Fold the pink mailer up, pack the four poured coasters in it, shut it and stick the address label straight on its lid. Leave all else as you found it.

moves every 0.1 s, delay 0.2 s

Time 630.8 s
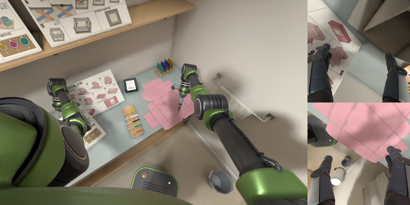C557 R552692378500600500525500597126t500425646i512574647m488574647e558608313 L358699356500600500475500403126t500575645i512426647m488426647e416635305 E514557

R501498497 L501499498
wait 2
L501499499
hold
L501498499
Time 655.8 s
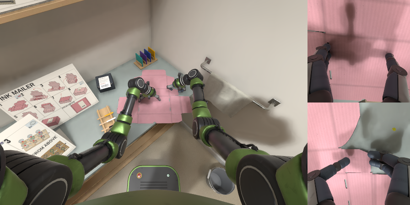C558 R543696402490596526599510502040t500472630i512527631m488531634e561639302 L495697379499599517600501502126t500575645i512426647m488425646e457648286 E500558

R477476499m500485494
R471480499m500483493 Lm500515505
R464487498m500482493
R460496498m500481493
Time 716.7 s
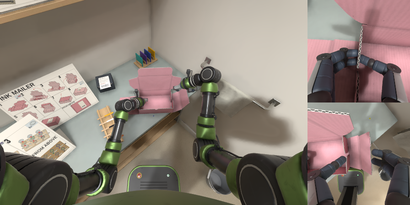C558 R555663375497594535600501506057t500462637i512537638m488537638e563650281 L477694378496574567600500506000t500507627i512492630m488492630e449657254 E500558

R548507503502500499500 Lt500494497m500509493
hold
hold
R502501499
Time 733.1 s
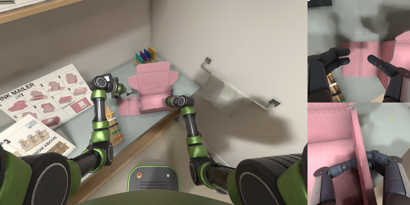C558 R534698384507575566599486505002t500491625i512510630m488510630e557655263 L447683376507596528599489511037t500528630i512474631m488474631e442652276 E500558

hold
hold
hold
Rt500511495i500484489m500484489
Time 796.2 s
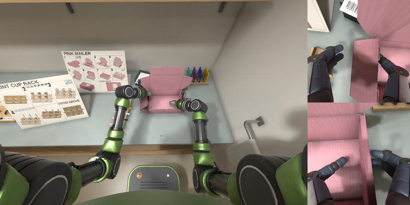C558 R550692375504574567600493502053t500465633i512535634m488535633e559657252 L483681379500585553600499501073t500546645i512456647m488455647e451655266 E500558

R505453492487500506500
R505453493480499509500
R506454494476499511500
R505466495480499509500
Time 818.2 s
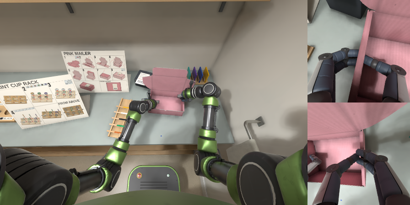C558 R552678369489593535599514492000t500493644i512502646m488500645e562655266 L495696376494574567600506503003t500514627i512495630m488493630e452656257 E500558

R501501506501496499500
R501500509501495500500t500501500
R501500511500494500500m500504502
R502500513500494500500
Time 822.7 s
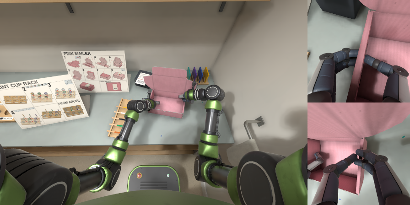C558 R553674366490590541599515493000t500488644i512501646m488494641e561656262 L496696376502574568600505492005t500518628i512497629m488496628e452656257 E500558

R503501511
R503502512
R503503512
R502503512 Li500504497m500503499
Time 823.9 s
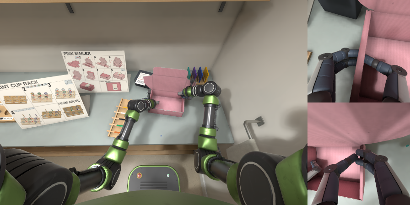C558 R553678375490591541599514493000t500489644i512501646m488499642e562654269 L495696376499574567600507494004t500516628i512495630m488494629e452656258 E500558

Rt500508496i500495497m500503501 Lt500493497m500505497
Rt500511494i500492496m500501500
Rt500507496i500495497m500502501
Rt500500501i500501500m500507503
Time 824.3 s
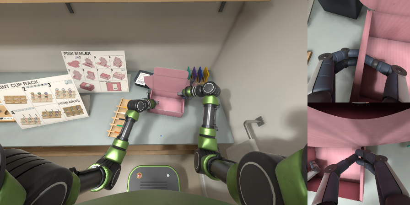C558 R553678375490590541599514493000t500492642i512500645m488499642e562654269 L495696376499574567600507493005t500516628i512495629m488494629e452656258 E500558

Rt500497502i500502501m500508504
Rt500492503i500504502m500511505
R499500498t500494502
R497500497m500510505
R495499495m500508504
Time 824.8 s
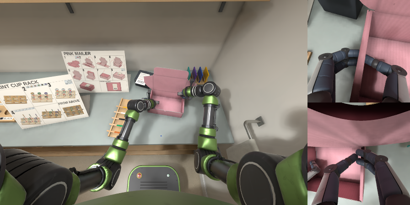C558 R553679375490590541599514493000t500487645i512503646m488500642e562654269 L495696376499574567600507493005t500516628i512495629m488494629e452656258 E500558

R493499494t500501500
R492500493m500508503
R492500493t500502500
R494501494t500500499i500498499m500503501
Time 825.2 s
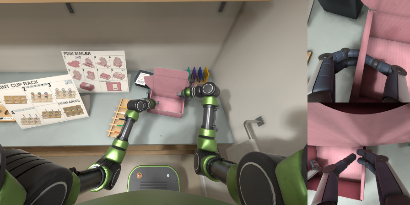C558 R552678374490590542599514493001t500486645i512504646m488505645e561655267 L495696376500574567600507493005t500516628i512495629m488494629e452656258 E500558

Rt500505497i500494497m500498499
Rt500510494i500490495m500493497
R498500498t500511495m500492497
Rm500494498
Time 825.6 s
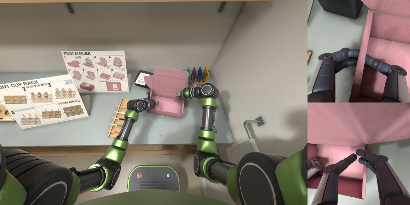C558 R550679372491591541599514493000t500490643i512500644m488504644e561655266 L495696376500574567600506493005t500516628i512495629m488494629e452656258 E500558

Rt500500501i500499500m500501501
Rt500495503i500503502m500505503
Ri500503501m500505502
Ri500502501m500503502
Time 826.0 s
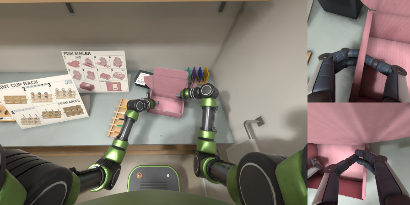C558 R550679372490591541599514493000t500491643i512500645m488502644e561655266 L495696376500574567600506493005t500516628i512495629m488494629e452656258 E500558

R497499500t500504498i500497498m500498499
R494498499t500510495i500493496m500494497
R492495498t500511495i500492496m500493497
R492492496
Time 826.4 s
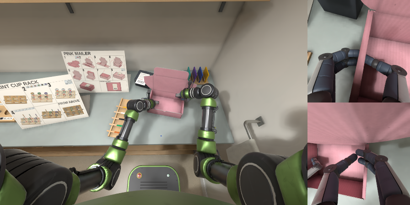C558 R550678372490590541599514493000t500491643i512500645m488502644e561655266 L495696376500574567600506493005t500516628i512495629m488494629e452656258 E500558

R494487493t500501500i500498499m500500501
R495485492t500495504i500505503m500503503
R497486492t500497503i500505502
R498490494t500499503
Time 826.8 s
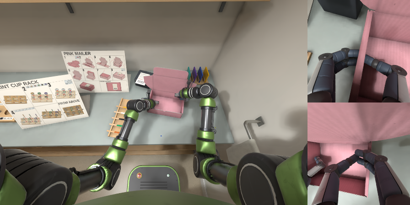C558 R548675370490590542599514493000t500492643i512500645m488502645e560655265 L495696376501574567600506492005t500516628i512495629m488494629e452656258 E500558

Rt500503501
Rt500505500
R499499499t500503498i500498499m500498499
Rt500507496i500494497m500494497 Lm500506496
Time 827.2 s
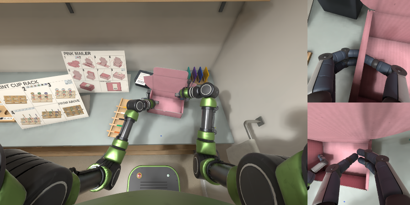C558 R547673369490590542599514493000t500492646i512504646m488504647e560655265 L495696376501574567600506492005t500516628i512495629m488494629e452656258 E500558

Rt500511494i500490496m500490495
Rt500512494i500490496m500490495
Rt500505498i500495499m500496498
Rt500500501i500500501m500500501 L499506498
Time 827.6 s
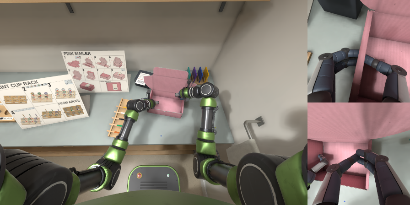C558 R547673369490590541599514493000t500494644i512502646m488502646e560655265 L495696376501574567600506492004t500516628i512495629m488494628e452656258 E500558

Ri500499500m500500501 L499507499
Ri500499500m500499500 L499509499
Ri500499499m500499499 L499510499
Rt500501499i500500499 L499511499
L499511499t500492496i500505498m500504499
Ri500499499 L499511499
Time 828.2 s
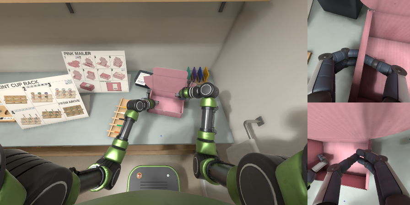C558 R547673369490590542599514493000t500494645i512503646m488503646e560655265 L495696377501574567600506492004t500516628i512495629m488494628e452656259 E500558

Rt500502499
hold
hold
L498508499
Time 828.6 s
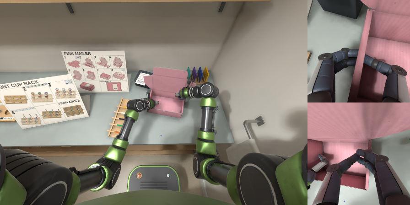C558 R547673370490590542599514493000t500494644i512503646m488503646e560655265 L495697377501574567600506493004t500515627i512495629m488493629e452656259 E500558

L498506498
L498503497
L498501496
L498500496501499500500
L498500496501498500500
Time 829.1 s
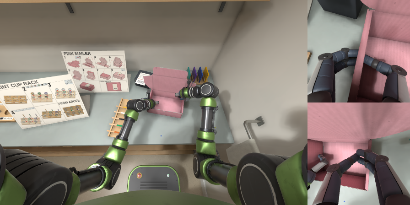C558 R547673369490591541599514493000t500494644i512503646m488503646e560655265 L495696376501574567600506492004t500515628i512495630m488493629e451656258 E500558

L499500497501495500500
L500500497500493500500
L500500498500490500500
L500500498500489500500
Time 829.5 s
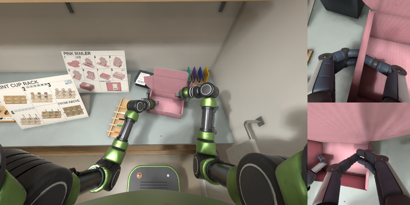C558 R547673369490591541599514493000t500494644i512503646m488503646e560655264 L495696376498574567600506496005t500515628i512495630m488493629e452656257 E500558

L500500498501489500500
L500500498501490500500m500507496
L500500498501491499500
L500500499500493499500
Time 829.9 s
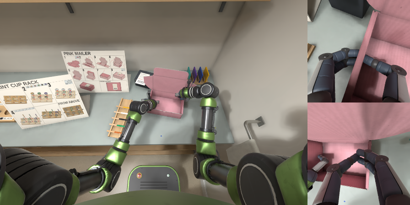C558 R547673369490591541599514493000t500494644i512503646m488503646e560655264 L494696375490574566599507508005t500515628i512495630m488492630e452656256 E500558

hold
hold
hold
hold
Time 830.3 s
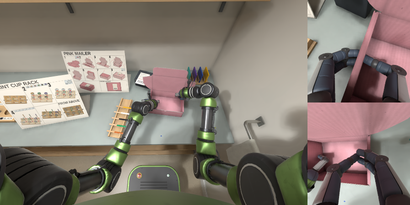C558 R547673369490591541599514493000t500494644i512503646m488503646e560655264 L494696375487574566599506514005t500515628i512495630m488492630e452656256 E500558

hold
Lt500496498i500502498m500504498
Lt500499500i500501500m500501500
Lt500502500i500499500m500499500
Lt500503500i500497500m500497500
Lt500504500i500496500m500496500
Lt500506501i500489500m500491500
Lt500507501i500489500
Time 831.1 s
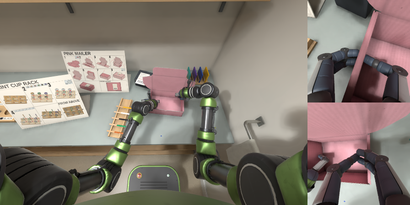C558 R547673369490591541599514493000t500494644i512503646m488503646e560655264 L494696375487574565599506514011t500518628i512492630m488489630e452656256 E500558

Lt500506501m500493500
Lt500505501m500495500
Lt500501500i500501500m500499500
Lt500494498i500505499m500505499
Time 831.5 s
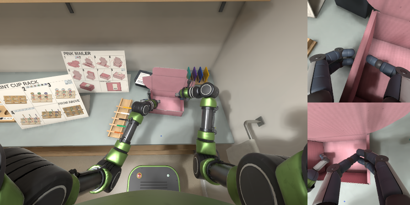C558 R547673369490590541599514493000t500494644i512503646m488503646e560655264 L494696375487574566599506514027t500525629i512482630m488481630e452656256 E500558

Lt500488495i500508497m500509497
hold
Lt500493497
L500499500501502501500t500498500i500502500m500502500
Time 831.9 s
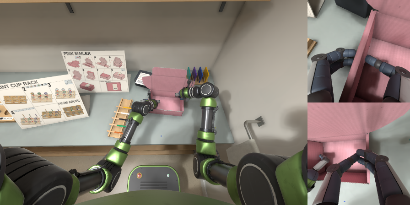C558 R547673369490591541599514493000t500494644i512503646m488503646e560655264 L494696375487574565599506514013t500518626i512488628m488487628e452656256 E500558

L501498501501507501500t500501502i500500501m500501501
L502498502500511501500t500502503i500499502m500500502
L502498503500514500500t500502502
L503498504500516500500
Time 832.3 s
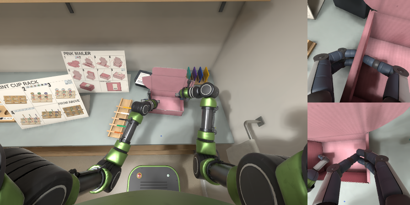C558 R547673369490590541599514493000t500494644i512503646m488503646e560655264 L495696376489574566599507509013t500518627i512489629m488487629e452656256 E500558

L502498504500516500500i500501500m500501500
L502498503500514500500
hold
Lt500500501
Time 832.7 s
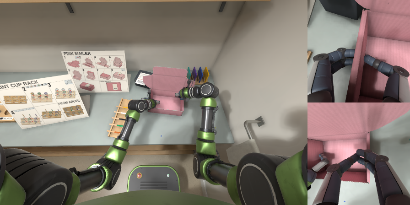C558 R547673369490591541599514493000t500494644i512503646m488503646e560655264 L496696377500574567599507492015t500519629i512488630m488487630e452656258 E500558

Li500501500
hold
L500499499
Li500501500m500499500
L500499502500502500500t500498499i500502499m500501500
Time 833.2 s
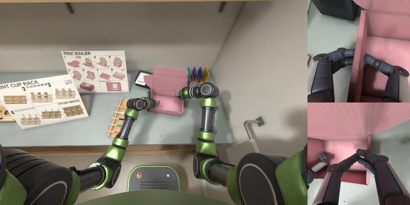C558 R547673369490590541599514493000t500494644i512503646m488503646e560655264 L496696377503574567599507488016t500520630i512488630m488487630e452656259 E500558

L501499507500505500500
L501499508500506500500
L500499507i500503498
L500499503
Lt500498499i500503498
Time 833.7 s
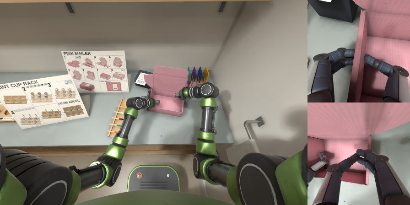C558 R547673369490591541599514493000t500494644i512503646m488503646e560655264 L496696379506574567598507484015t500519629i512488630m488487630e452656262 E500558

hold
hold
hold
hold
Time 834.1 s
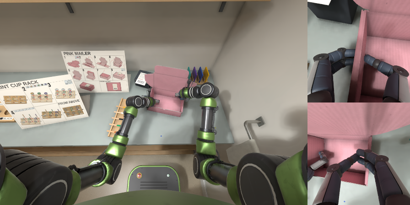C558 R547673369490591541599514493000t500494644i512503646m488503646e560655264 L497696380507574567598507483014t500519629i512488630m488488630e453655262 E500558

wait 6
L499499499
hold
Lt500499500m500501499
Li500502499
hold
hold
R487503498500505498500 Li500503499
R475507497500510496500
R465513496499513495500
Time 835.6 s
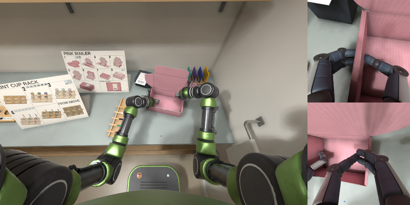C558 R547673369491591541599513492000t500494644i512503646m488503646e560655264 L496696380507574567598507483014t500519629i512489630m488488630e452655262 E500558

R464518495499513495500 Lm500500501
R472526496500510496500 Li500502499m500501500
R481534497
R490538498 L500499499
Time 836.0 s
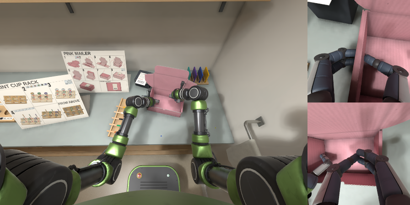C558 R537678368501591541597508479000t500494644i512503646m488503646e558656260 L496695380507574567598507483013t500519629i512489630m488488630e453655262 E500558

R494539498
R497534498
R498526498 Lt500498500
R499518499
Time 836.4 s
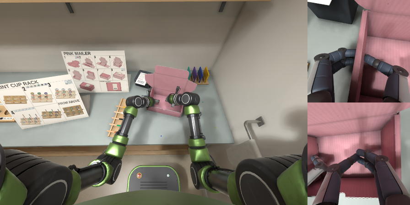C558 R534690368503591541597507477000t500494644i512503646m488503646e557657256 L496695380507574567598507483013t500519629i512489630m488488630e452655262 E500558

R499512499 Lt500498499
R500507500500501500500 Lt500498499i500503499
hold
Rm500499500 Lm500501500
